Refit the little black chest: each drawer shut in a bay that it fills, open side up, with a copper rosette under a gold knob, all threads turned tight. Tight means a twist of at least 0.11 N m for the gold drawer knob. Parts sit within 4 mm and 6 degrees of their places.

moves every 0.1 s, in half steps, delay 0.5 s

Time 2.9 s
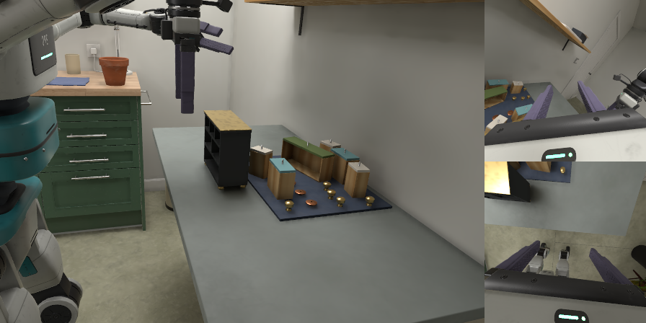C521 R471547448500600500524500403128e457490375 L493516526586510449474423441058e364505583

L500520618443450515500e486534506
L488530616442450517500e484532505
L477534612442448517500e484522503
L468538607443448515500
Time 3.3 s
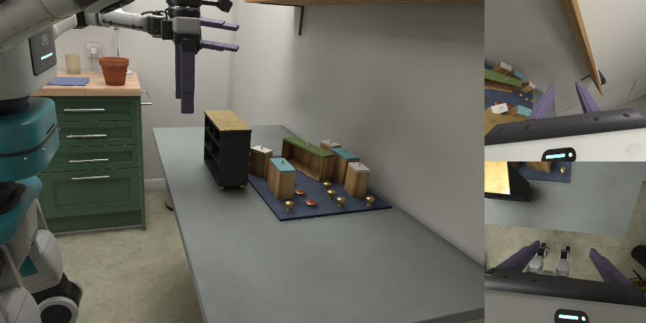C521 R471547448500600500524500403128e457490375 L498516548597508478502404473053e360506583

L460542600443448513500
L450548591443448513497
L441550580443446513500
L433552567443446513500
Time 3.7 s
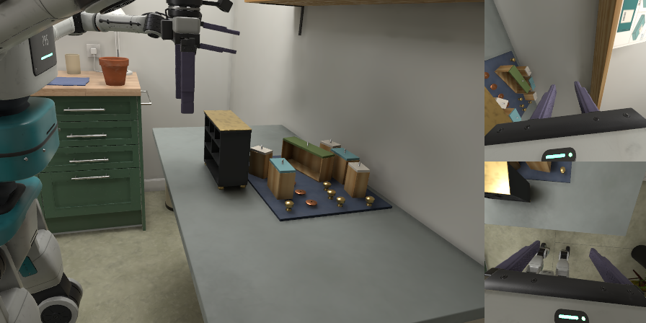C521 R471547448500600500524500403128e457490375 L496522574598518511515404522047e357513584

L424554553445448516500
L420552542445448516500
L412548525446448517500
L407544508448450519500
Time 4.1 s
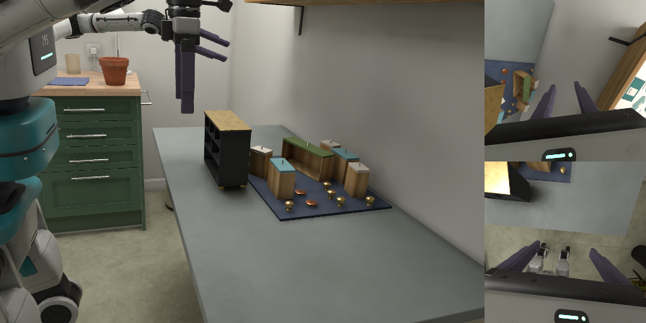C521 R471547448500600500524500403128e457490375 L483534596583541538503429570045e354515584

L404536490447452521500
L400528477448452523500
L400518464452458527500
L405506455454464525500
